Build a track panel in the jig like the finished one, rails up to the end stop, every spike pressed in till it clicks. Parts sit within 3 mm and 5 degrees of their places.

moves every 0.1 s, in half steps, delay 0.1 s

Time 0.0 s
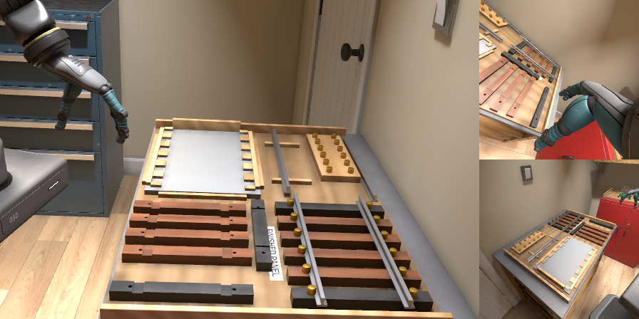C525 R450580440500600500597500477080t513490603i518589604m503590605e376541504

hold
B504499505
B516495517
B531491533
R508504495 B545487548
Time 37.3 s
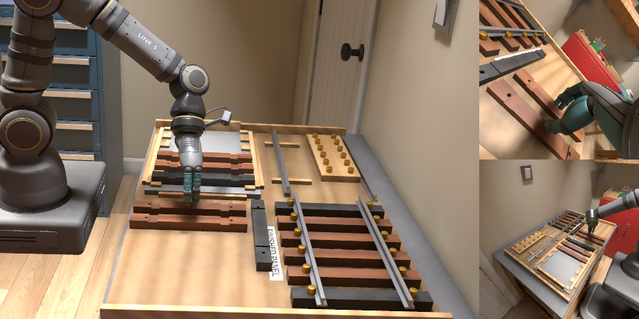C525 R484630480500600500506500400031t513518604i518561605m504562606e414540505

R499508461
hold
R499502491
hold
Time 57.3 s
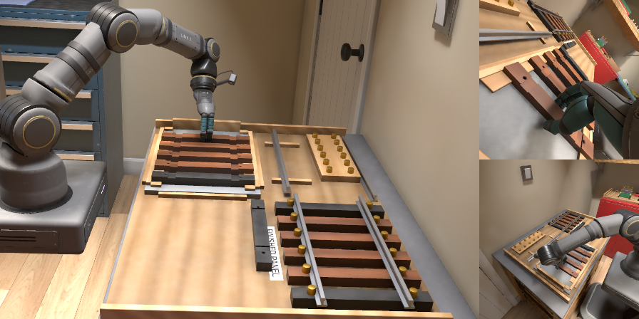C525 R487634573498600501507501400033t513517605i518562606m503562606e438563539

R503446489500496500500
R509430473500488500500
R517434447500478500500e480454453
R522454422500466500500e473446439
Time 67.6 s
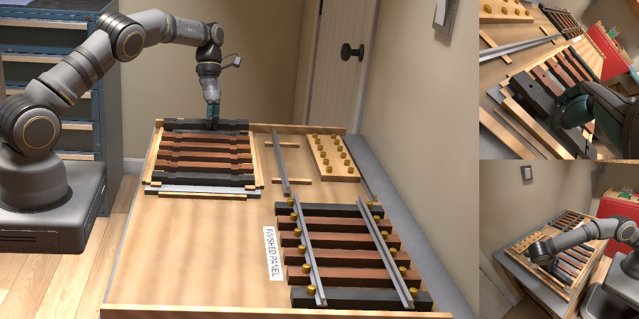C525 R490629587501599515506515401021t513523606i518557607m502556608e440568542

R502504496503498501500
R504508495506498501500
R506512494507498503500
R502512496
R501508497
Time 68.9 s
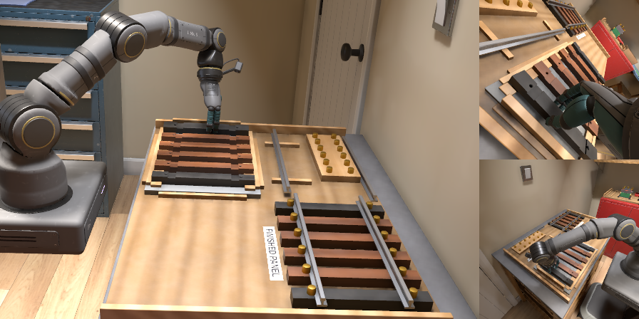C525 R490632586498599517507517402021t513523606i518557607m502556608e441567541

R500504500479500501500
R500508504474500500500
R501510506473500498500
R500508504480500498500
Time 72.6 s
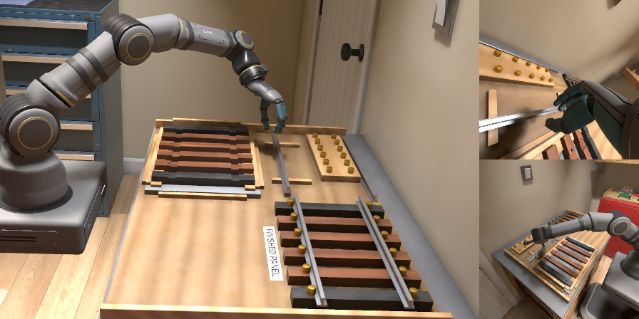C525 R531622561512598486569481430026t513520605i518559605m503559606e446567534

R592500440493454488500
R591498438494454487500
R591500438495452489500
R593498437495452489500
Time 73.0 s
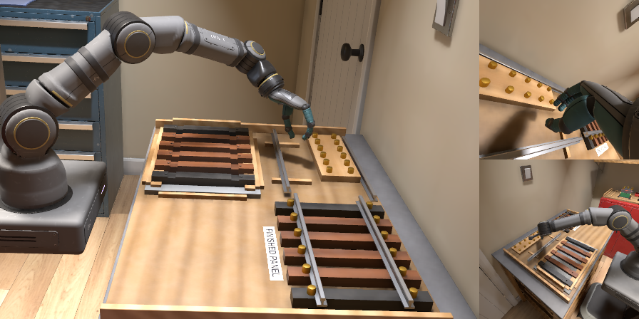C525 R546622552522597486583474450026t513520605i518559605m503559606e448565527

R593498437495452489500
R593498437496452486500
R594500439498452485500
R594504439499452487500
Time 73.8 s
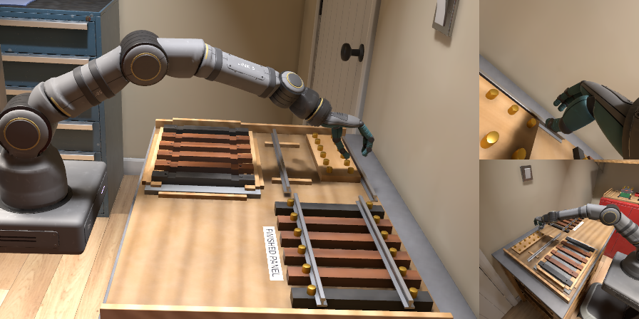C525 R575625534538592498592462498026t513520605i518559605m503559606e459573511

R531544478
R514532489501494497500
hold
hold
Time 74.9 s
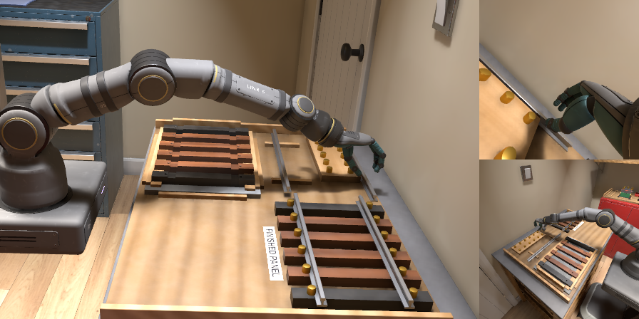C525 R579632531541591501591459503025t513521605i518558605m503558606e462579509

R502534496t500505500i500495500m500494500
R501532497t500505500i500495500m500494500
R500520500t500505500i500495500m500494500
R500512500t500505500i500495500m500494500
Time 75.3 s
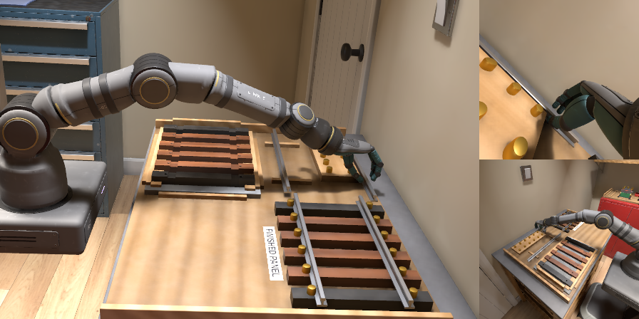C525 R579637530541591501591459503011t513527605i518552605m503550606e463581510

R500506500t500505500i500494500m500494499
R499504498t500505500i500494500m500499499
R499504498t500500499i500494500
R499506498t500505498i500497498m501496498
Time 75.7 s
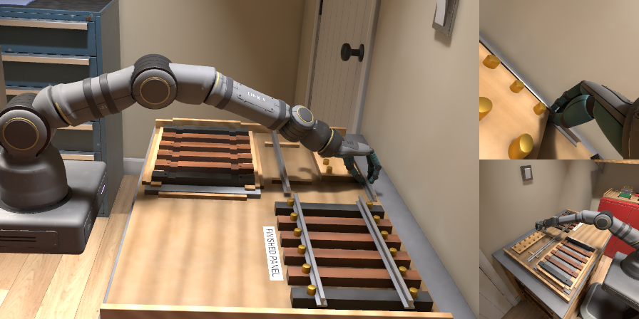C525 R579637531541591501591459503006t513530605i518548607m503549606e463582511

Rt501509497i500494497m501494498
Rt501514496i499491496m501493498
hold
hold
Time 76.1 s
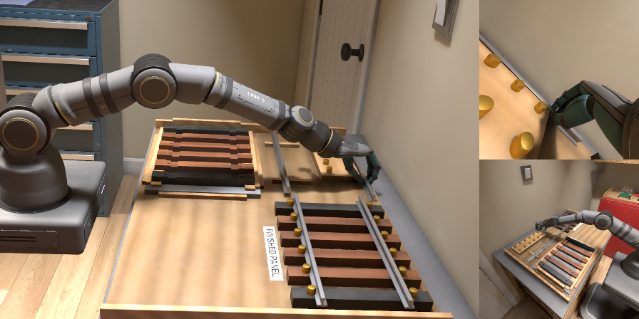C525 R579637531541591501591459503004t513530605i518547605m504547606e463582511

Rt501513495
R502504496
R505502485
R508502471502498499500
R511500460
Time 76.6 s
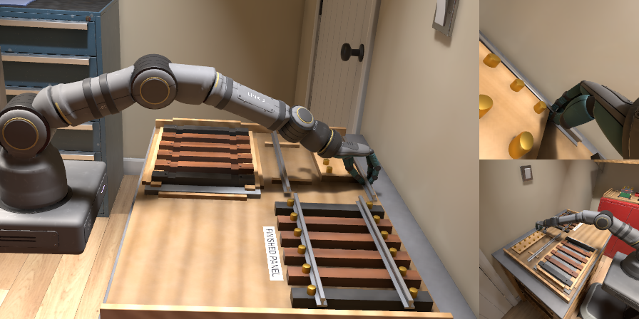C525 R579637529541591501591459504003t513531604i517547606m504547606e463582510

R511500453500496500500
R510502451
R511502450500496500500
R509502450
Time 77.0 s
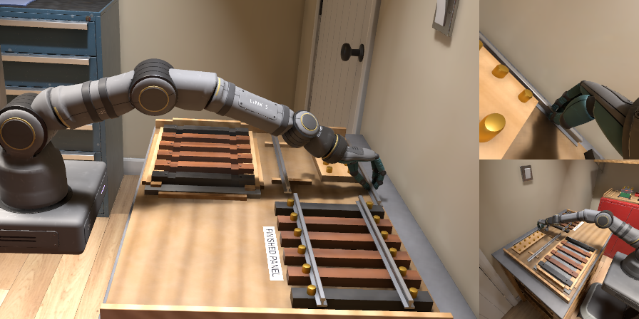C525 R581637522541591502591459505003t513531604i517547606m504547606e464583504

R507502451
R504502450
R504502450
R504500446
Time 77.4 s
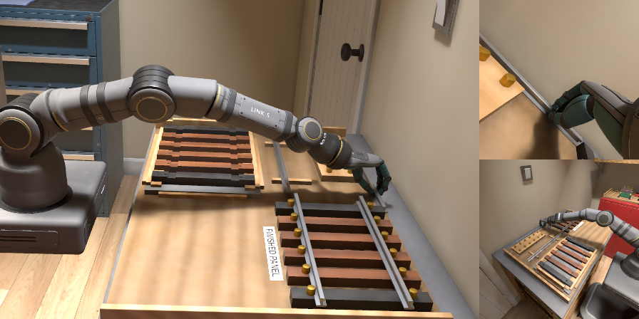C525 R582637516541591503591459506003t514531604i517547606m504547606e464585498

R503500444
R500500448
R500500455
R500500467t498511497i500491496m500493497
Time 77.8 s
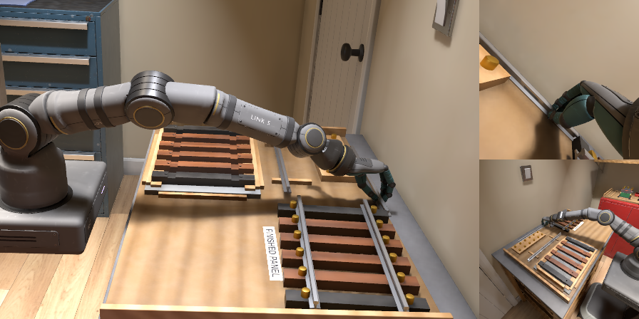C525 R582638509541591503591459506003t515532604i517547606m504547606e464586493

hold
hold
Rt496511496
hold
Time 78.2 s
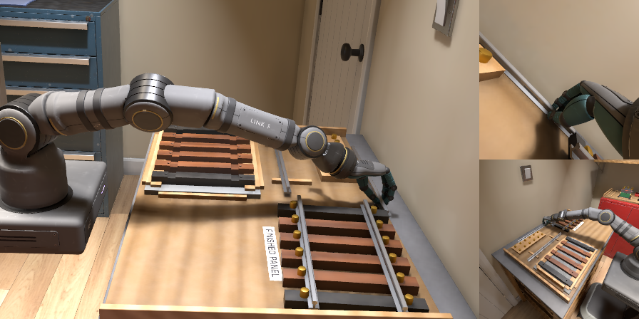C525 R582638507541591503591459506003t516531605i518547605m504547606e464586492

hold
R499498498500500500500
hold
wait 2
R499498498
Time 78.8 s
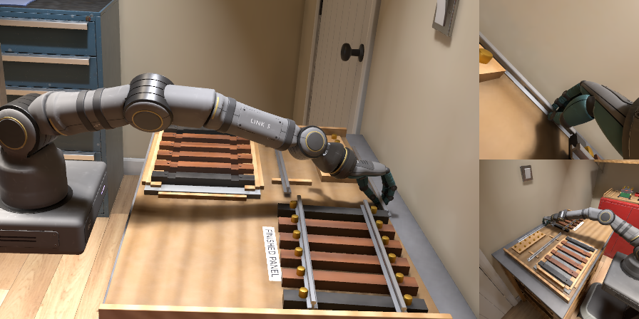C525 R582638508541591503591459506003t514531605i518547605m504546606e464586492

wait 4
R500498496t499506498i499496499m500497499
R499498491500502500500t500501500i500501500m500500501
Rt500499500m500501500
R499498491t500498500i500501500m500502500
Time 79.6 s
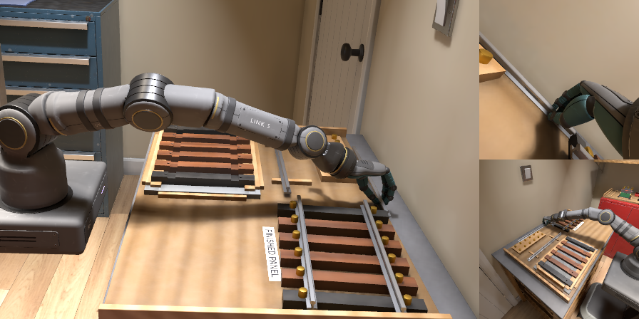C525 R582638507541591503591459505005t514530605i518549606m504548607e464586492

Rt499498500i500501500m500502499
Rt499497500i500502500m500503499
Rt499491500i500509500m500510499
Rt499487499i500512499m500511499
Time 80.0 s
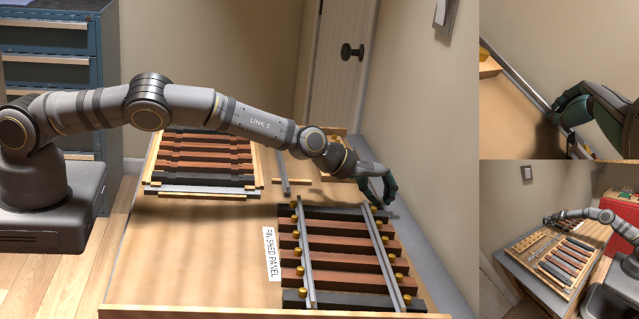C525 R582637506541591503591459505010t514528605i518551606m504550606e464586492

Rt499489499i500508499m500508499
Rt499490500i500503500m500503500
Rt499492500
hold
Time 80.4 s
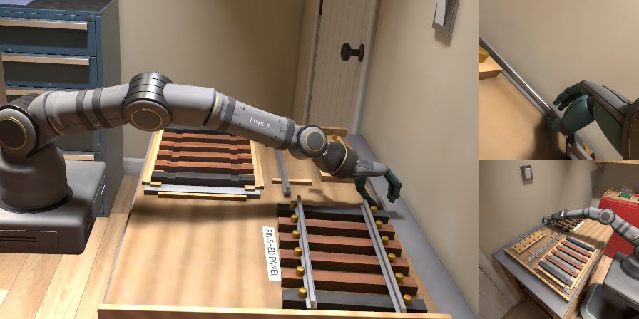C525 R582637506541591503591459505027t513520603i518560605m504559605e464586492

Rt499493501
R500500500
R500498500t498494502
R500496500
R500488500
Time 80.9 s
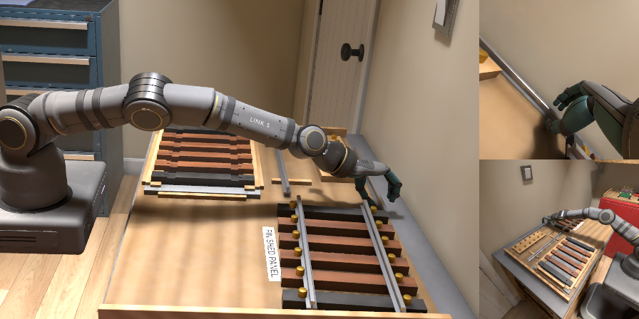C525 R582637506541591503591459505028t513518604i518559606m504559606e464586492

R500474504
R498468520498500501500
R497470544499500503500t501504500
R496482566500500507500t501506500
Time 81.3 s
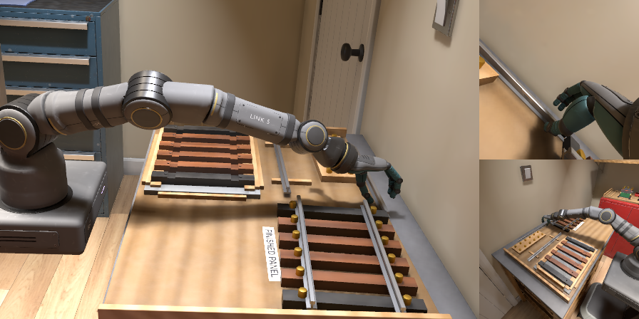C525 R582633508541591502591459505033t511514605i518559606m504559606e463584493

R497490578500500507500
R496494580500500507500
R497496578500500507500
R497498568
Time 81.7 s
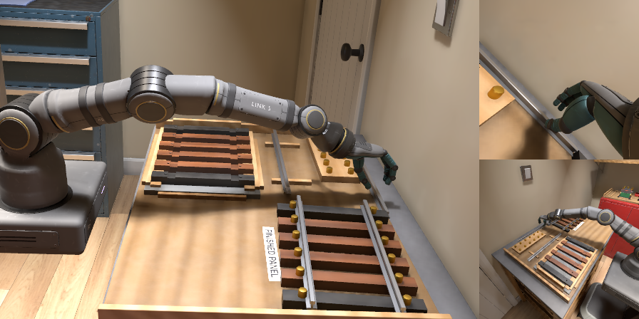C525 R581632520537593502593463505027t512519605i518559606m504559606e464584500

R497500552499500506500
R497500533
hold
hold
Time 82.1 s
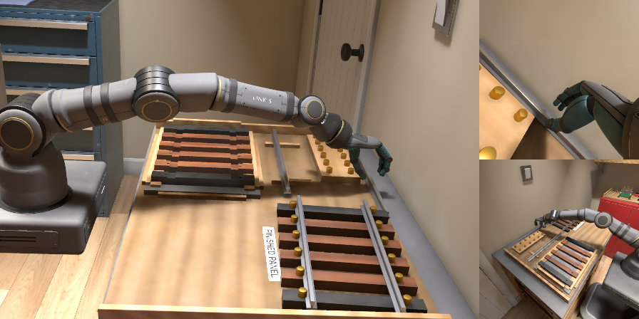C525 R581632528534594502594466505027t512519605i518559606m504559606e465586504

hold
hold
R500498500
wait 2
R503498498501504494500
R504498495501506490500
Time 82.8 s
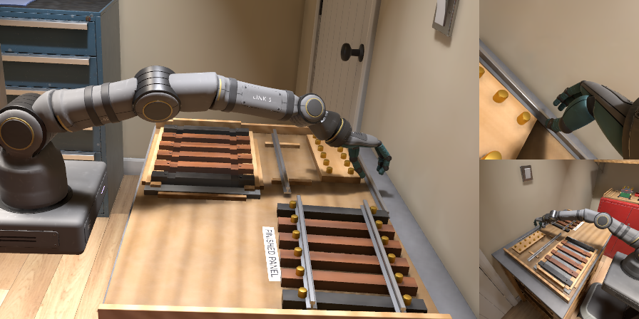C525 R581632529535594502593465504027t512519605i518559606m504559606e465586505

R504498495501508487500
R504500495501508490500
R502500496500506493500
hold
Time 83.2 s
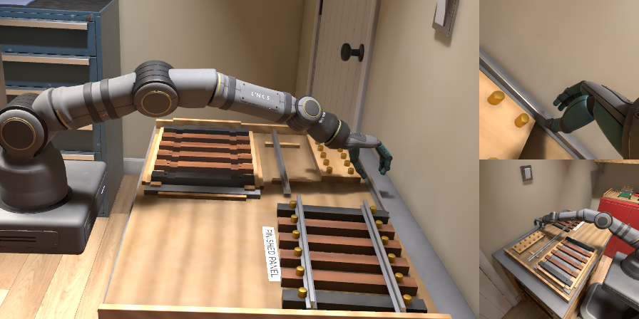C525 R582631528540592500592460501027t512519605i518559606m504559606e464584507

hold
hold
hold
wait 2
R484494508500498504500
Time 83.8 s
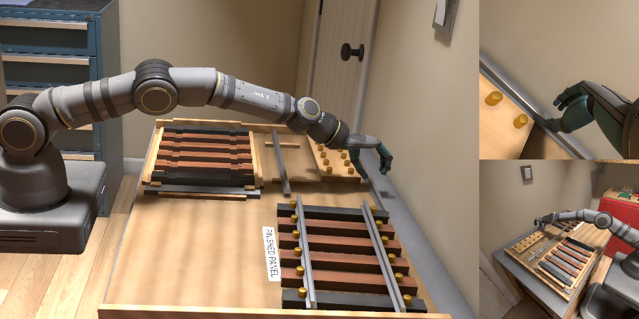C525 R582631528541591500591459500027t512519605i518559606m504559606e464584508

R466490517501498509500
R436482530501498516500
R413480542499500522500e459418495
R395478551500498526500e452414495
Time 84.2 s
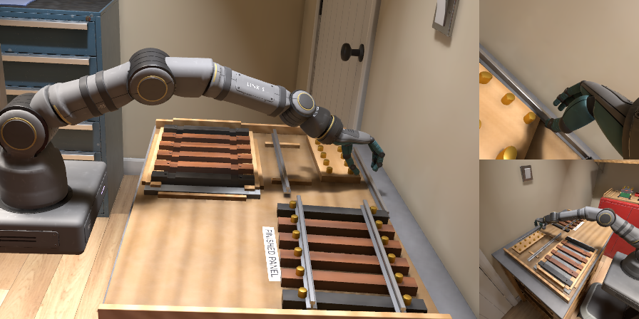C525 R572629533533594501594467501027t512519605i518559606m504559606e460575508

R386482555499498529500e447420495
R381488558499498529500e448428500
R379494559500498531500
R382500560500498531500
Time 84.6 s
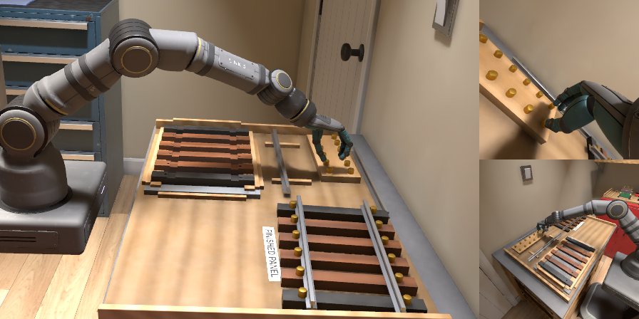C525 R555628541520598501598480502027t512519605i518559606m504559606e452562507

R387504557500498531500
R400508551498498527500
R415510541498498523500
R436508530499498517500
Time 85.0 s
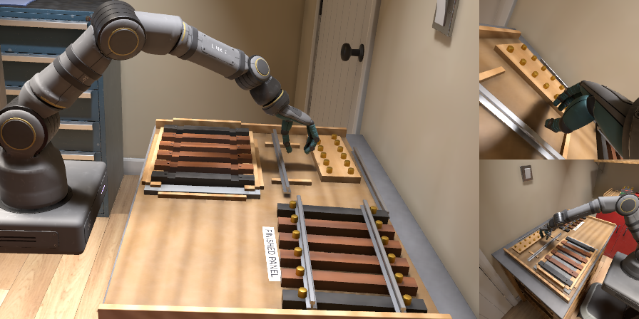C525 R538629550506600500600494503027t512519605i518559606m504559606e446556508

R456506520500498512500
R475504513
R490502506500500504500
R497500502
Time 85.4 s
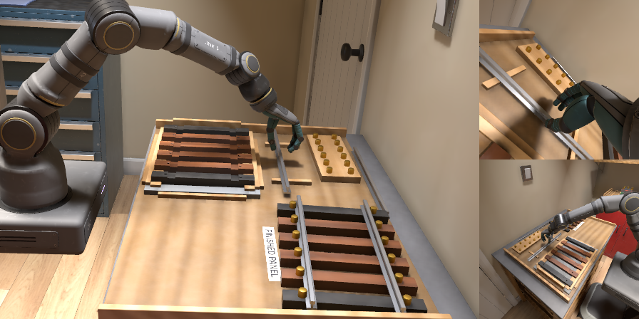C525 R532630553501600500600499504027t512519605i518559606m504559606e444555509

hold
hold
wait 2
R499514498500502500500t500507500i499494500m500494500
R499528498
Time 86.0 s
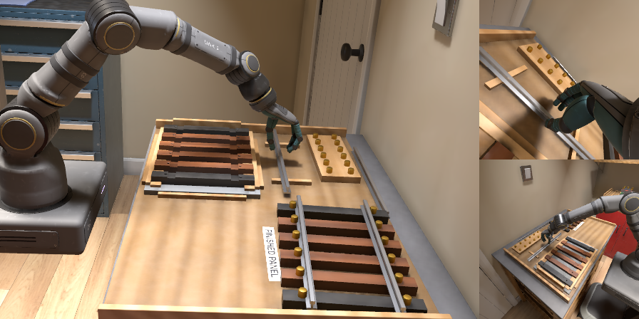C525 R532630553500600500600500504027t512520605i518559606m504559606e444555509

R499536498500504500500i500494500m500494500
R499534498t500507500i500494500m500494500
R499524498t500507500i500494500m500494500
Rt500507500i500494500m500494500
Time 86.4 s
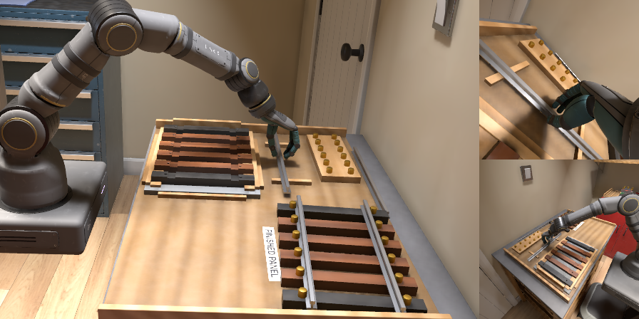C525 R532635553500600500600500502011t512528605i518552606m504552606e446556510

Rt500507499i500493499
Rt500502499i500493500m500500499
Rt501507498i500497499m500499499
Rt501512496i499495498m500498499
